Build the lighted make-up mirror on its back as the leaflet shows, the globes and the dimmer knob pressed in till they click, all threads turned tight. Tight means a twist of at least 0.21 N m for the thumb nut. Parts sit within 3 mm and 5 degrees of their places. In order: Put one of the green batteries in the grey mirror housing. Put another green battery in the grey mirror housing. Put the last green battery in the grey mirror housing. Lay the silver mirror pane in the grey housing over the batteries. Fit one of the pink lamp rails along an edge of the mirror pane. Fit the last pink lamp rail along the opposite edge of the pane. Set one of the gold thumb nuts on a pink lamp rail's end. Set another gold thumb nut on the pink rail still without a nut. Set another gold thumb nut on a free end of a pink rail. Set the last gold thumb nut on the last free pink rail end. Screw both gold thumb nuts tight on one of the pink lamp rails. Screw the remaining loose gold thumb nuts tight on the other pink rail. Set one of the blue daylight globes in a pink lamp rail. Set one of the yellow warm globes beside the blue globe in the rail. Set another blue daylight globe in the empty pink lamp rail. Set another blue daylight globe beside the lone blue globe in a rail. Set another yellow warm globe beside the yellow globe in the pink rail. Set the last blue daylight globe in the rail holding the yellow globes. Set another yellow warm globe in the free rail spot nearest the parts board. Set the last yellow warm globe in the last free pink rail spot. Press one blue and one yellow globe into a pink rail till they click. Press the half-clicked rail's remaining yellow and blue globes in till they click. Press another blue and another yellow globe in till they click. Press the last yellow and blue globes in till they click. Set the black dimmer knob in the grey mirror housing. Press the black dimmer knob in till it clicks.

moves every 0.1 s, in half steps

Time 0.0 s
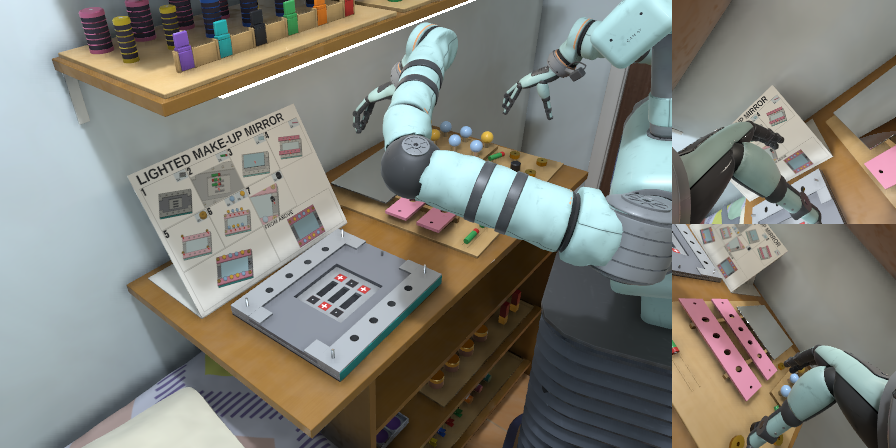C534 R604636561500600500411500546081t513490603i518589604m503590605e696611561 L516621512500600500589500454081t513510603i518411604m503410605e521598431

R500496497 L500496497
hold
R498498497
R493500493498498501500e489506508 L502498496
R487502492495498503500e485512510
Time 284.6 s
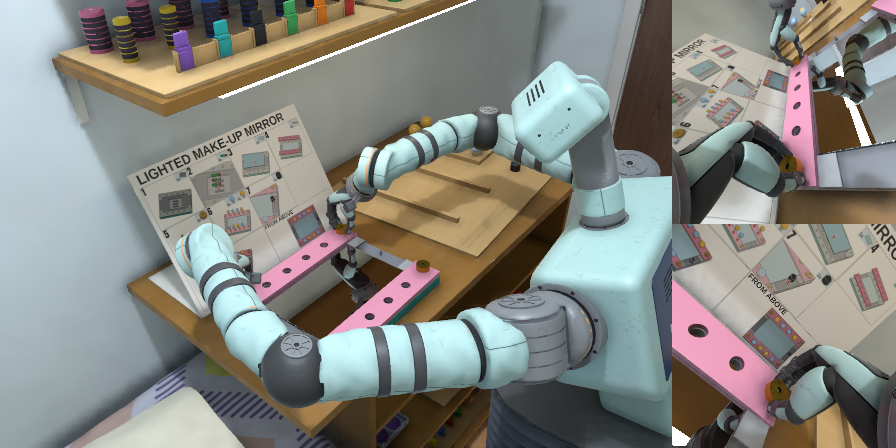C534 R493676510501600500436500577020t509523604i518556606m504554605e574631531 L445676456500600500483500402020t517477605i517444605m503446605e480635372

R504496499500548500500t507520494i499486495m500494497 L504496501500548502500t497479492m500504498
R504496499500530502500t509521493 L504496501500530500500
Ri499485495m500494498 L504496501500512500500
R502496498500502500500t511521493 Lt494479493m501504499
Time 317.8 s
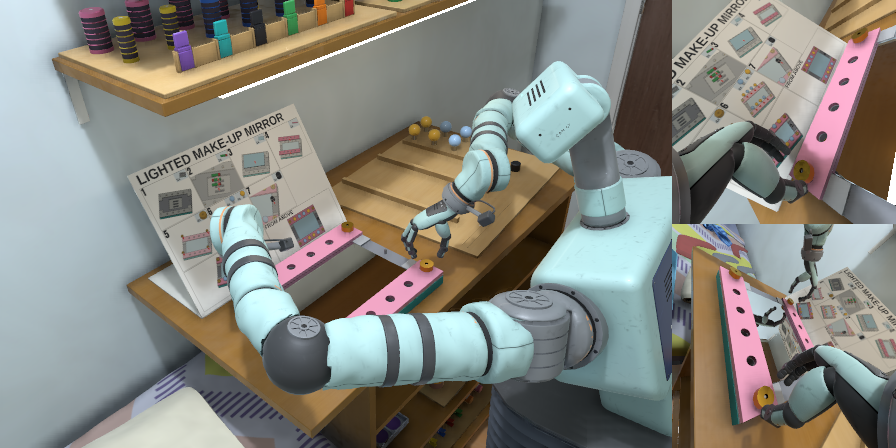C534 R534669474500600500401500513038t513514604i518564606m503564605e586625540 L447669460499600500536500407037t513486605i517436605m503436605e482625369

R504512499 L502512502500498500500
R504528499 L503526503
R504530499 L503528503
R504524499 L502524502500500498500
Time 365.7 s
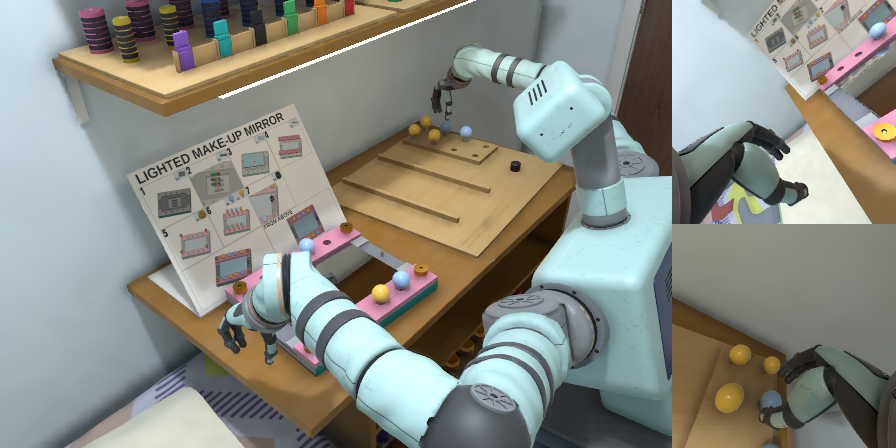C534 R568663629500600499468501595044t513511605i518568605m504568606e627624552 L460654399501600500583499445042t512488604i518434605m503433605e522607325

R527508537502510500500
R512504516
R503500503502502500500
hold
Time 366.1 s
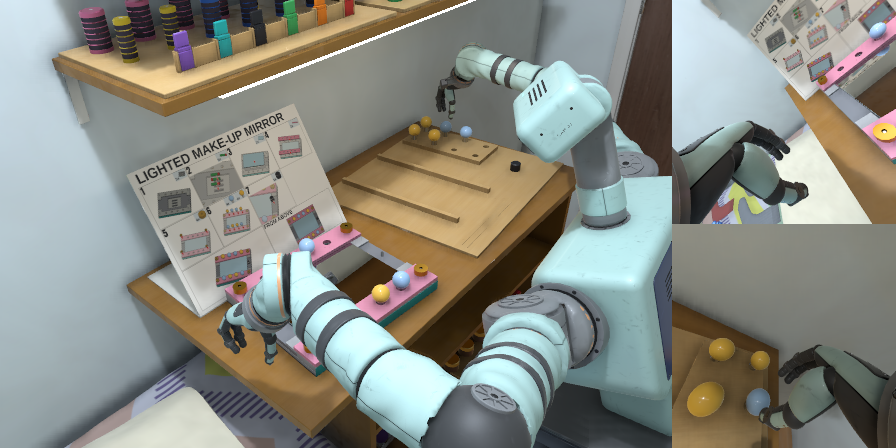C534 R570664633500600500471500596044t513511605i518568605m504568606e624625552 L460653399501600500584500445042t512488604i518434605m503433605e522607325

hold
hold
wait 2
R501496494
hold
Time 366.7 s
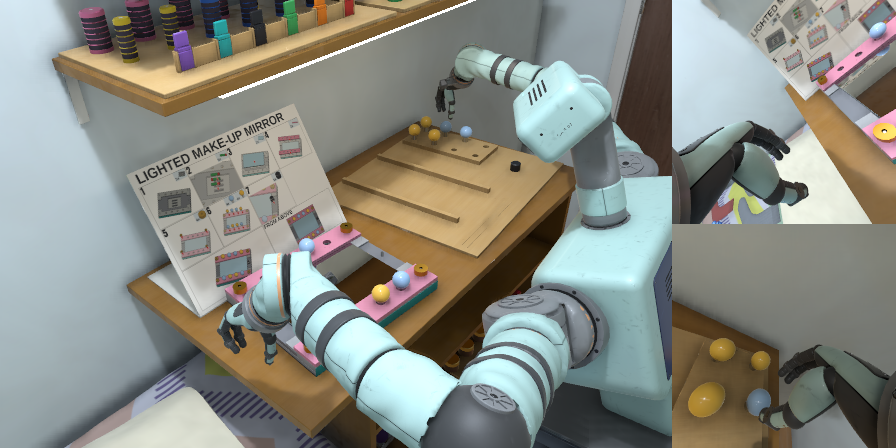C534 R570664632500600500471500596044t513511605i518568605m504568606e624625552 L460654399501600500583500445042t512488604i518434605m503433605e522607325

hold
hold
R503516495
R503534495
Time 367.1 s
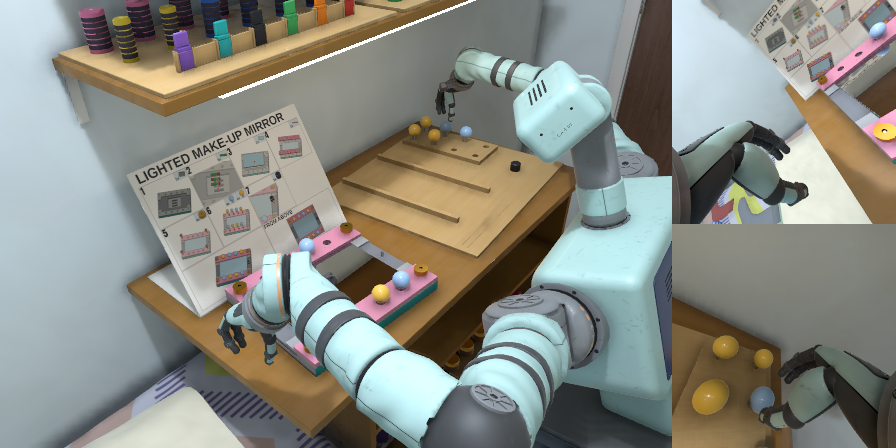C534 R570667632500600500471500596044t513511605i518568605m504568606e625626552 L460654399501600500583500445042t512488604i518434605m503433605e522607325

R503538497
R503532497
R501516496
R502502498
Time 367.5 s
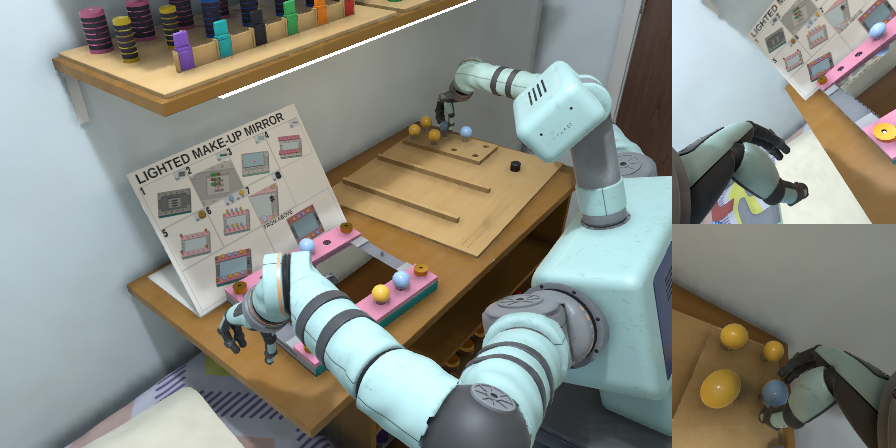C534 R570673632500600500471500596044t513511605i518568605m504568606e626628553 L460654399501600500583499445042t512488604i518434605m503433605e522607325

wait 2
Rt500503500i499497500m500496500
Rt500509500i499491500m500491500
Rt500512500i500488500m500487500
Rt500502500i500499500m500499499
